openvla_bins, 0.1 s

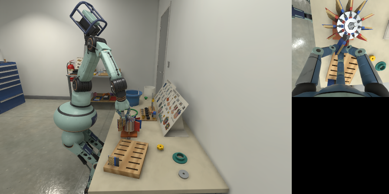R -147 136 948, 3 82 57, 92 21 -34, 3, tips 0 -12 146, 5 6 144, -7 6 144. Base. Camera 612, 5 -94 -33

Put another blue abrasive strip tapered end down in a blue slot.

127 136 131 127 128 129 1 128 128 128 128 128 128 128 128 128 128 128 128
